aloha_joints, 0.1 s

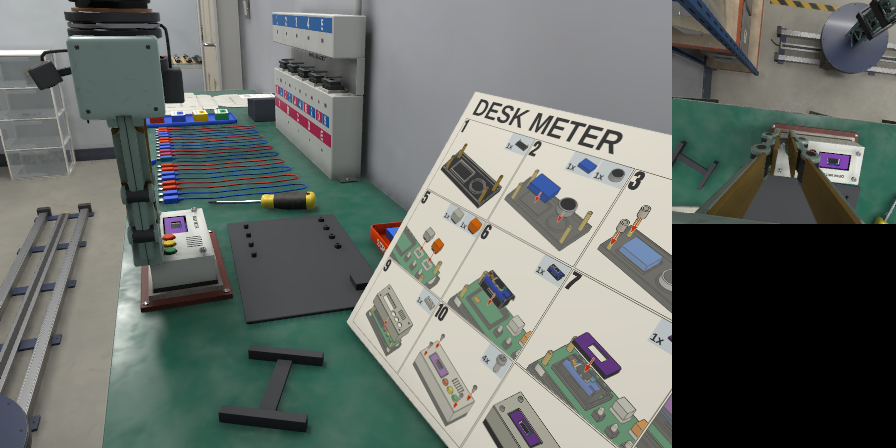R joints -14 39 110 0 31 144, 730 174 79, 0 0 -100, -76 65 0, 15. Torso joints 146. Base. Camera 1214 -178 346, -48 79 -40, 85 52 1
[-0.243, 0.683, 1.926, 0.000, 0.535, 2.521, 0.08, 0.146, 0.000, 0.000, 0.000]

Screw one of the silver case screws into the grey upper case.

[-0.241, 0.684, 1.923, -0.001, 0.536, 2.354, 0.08, 0.146, 0.000, 0.000, 0.000]
